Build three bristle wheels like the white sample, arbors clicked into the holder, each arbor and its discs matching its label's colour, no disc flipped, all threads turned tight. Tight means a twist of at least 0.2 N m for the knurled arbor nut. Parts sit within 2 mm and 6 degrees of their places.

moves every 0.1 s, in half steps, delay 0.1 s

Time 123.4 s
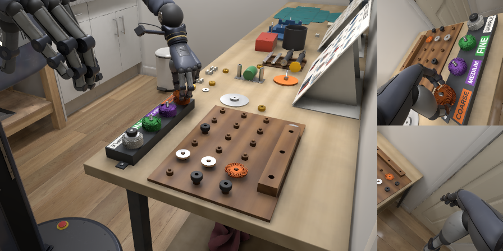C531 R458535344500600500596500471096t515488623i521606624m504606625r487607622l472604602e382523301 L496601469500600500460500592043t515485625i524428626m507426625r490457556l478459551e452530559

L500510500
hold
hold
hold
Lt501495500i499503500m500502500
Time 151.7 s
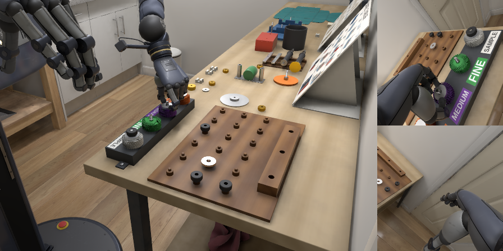C531 R458535344500600500596500471096t515488623i521606624m504606625r487607622l472604602e382523301 L487605451500600500449500586015t517475606i517433608m507456565r490458557l478459553e467525546

Lt500500501i500502499r500501500
Lt500502501i500500499
L500500500500502500500t500503501i500498499
Lt500504500i500497499
L500496500500500500500t500505500i500496500
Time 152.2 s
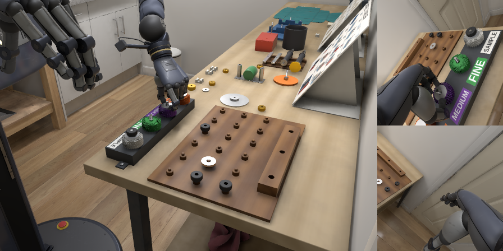C531 R458535344500600500596500471096t515488623i521606624m504606625r487607622l472604602e382523301 L487605451500600500450500587018t517477607i517432608m507456565r490459557l478459553e467524546

L500490500500498500500t499505500i499493500m500501504r500500503l500500502
L500486500m500500506r500501504
L501482498m500500506l501503503
L509476484m500500505r500500502l501502503
L518474464r500500502l501501503
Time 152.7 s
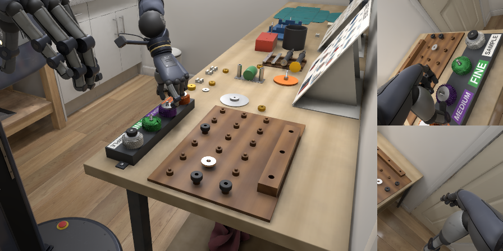C531 R458535344500600500596500471096t515488623i521606624m504606625r487607622l472604602e382523301 L487601451500600500449500586027t516482607i516424607m507456571r490460561l479461556e466523547

L532482436r500500502
L542494416m500500501r500500502l500500502e558482416
L544500406r500500502
L547498405r500500502
L546500407r500500502
